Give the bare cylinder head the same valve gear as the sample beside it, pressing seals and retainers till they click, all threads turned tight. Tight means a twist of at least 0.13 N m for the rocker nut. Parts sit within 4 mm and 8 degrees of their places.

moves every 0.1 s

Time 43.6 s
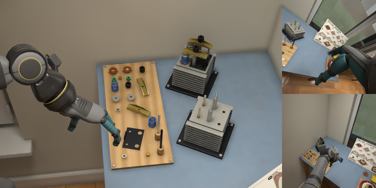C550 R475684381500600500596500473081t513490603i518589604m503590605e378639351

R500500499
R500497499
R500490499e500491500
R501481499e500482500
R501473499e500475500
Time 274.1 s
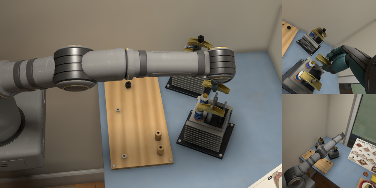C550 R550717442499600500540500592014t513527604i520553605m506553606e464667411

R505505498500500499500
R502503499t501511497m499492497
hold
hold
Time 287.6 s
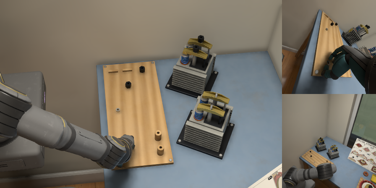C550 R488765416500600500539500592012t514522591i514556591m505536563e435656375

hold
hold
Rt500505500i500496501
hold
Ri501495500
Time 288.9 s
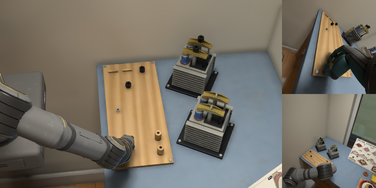C550 R488765416500600500539500592003t515527590i516548591m505536560e435656375

Rm500500497
hold
Rt501504499m500500497
Ri501496499
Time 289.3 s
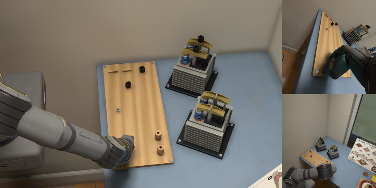C550 R488765416500600500539500592002t515527590i515548591m505537557e435656375

Rm500500497
R501497500t500504498
R501493500
R505487502
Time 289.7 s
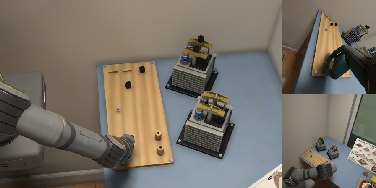C550 R488764416500600500539500592002t514527590i516547592m505537555e435656375

R511484505
R519481508
R526480510500501500500
R532477513500502500500
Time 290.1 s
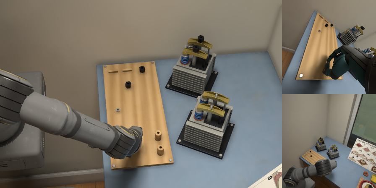C550 R495757419500600500540500592002t514527590i516547592m505537555e437652379

R538474515500503500500
R542470517500504500500
R545466518500506500500
R546464519501508500500
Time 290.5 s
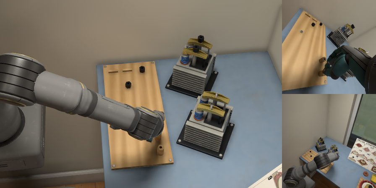C550 R510746425500600500545500589002t514527590i516547592m505537555e442649387

R547462519501511499500
R546461519500513499500
R545460518500516499500
R542464517500518500500
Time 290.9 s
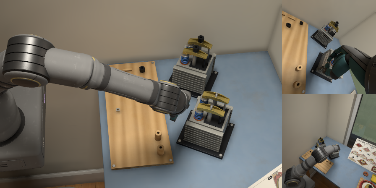C550 R527732432500600500559500581002t514528590i516547592m505537555e446647397

R539471516500521500500
R535479514500522500500
R530486512500522499500
R525490509500522499500
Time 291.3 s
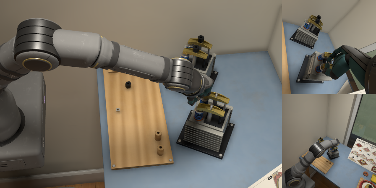C550 R539725437499600500578500562002t514528590i516547592m505537555e449646407

R521492508500522499500
R518493507500523500500
R516494506500522500500t501503499i500496497m500501499
R513495505499522500500
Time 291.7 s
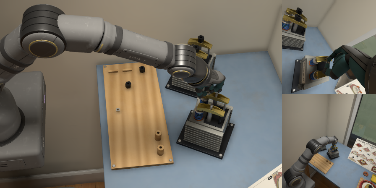C550 R546723439499600501592500538002t514527590i515547592m505537554e451645416

R512496504499522499500
R510497504499523499500
R509498503500522499500
R507499503500522500500
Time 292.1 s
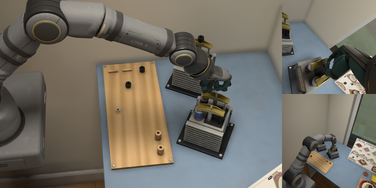C550 R549722441500600500599500512003t514527590i515547591m505537554e451646426

R505500502500522500500
R504500502500522500500
R504499501500522500500
R503499501500521500500
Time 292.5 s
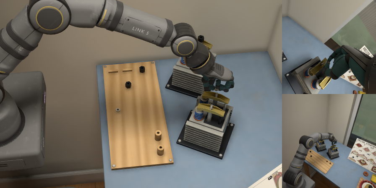C550 R551722441500600501599501484003t514527590i515547591m505537554e451648436

R502500500499519500500
R501500500499516500500
R501501500499513500500
R501501500500510500500
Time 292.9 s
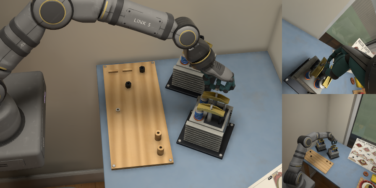C550 R551722442500600500594500466003t514527590i515547591m505537554e451651443

R501502500500507499500
R500502499500505500500
R499502499
hold
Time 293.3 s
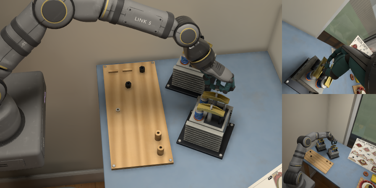C550 R551722442500600500592500460003t514527590i515547591m505537554e451652445

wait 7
R500500499
hold
hold
R501503499
R501507499
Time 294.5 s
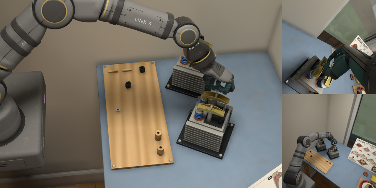C550 R551723441500600500592500460003t514527590i515547591m505537554e451653445

R501508499
R500507499
R500507500
R500508500
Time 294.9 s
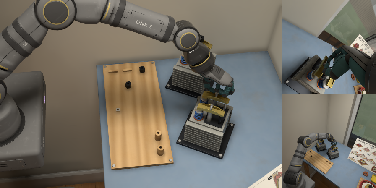C550 R551726441500600500592500460003t514527590i515547591m505537554e452654446

R500509500
R500508499
R500508499
R500506499
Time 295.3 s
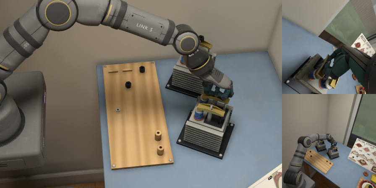C550 R551729441500600500592500460003t514527590i515547591m505537554e453655446

hold
R500501499
hold
hold
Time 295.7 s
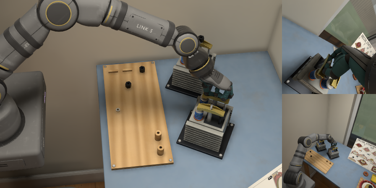C550 R551730441500600500592500460003t515527590i515547591m505537554e453655446

Rt500502500i500498499
Rt500501500i500500501
Rt500499500i500501500
Rt500498500i500502500
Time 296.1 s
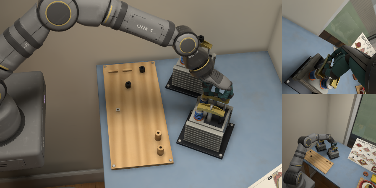C550 R551730441500600500592500460004t514526591i515548592m505537554e453655446

Rt500497499i500503499
Rt500497500i500503500
Ri499504500m500500501
Rt500501500i499504500m500499504
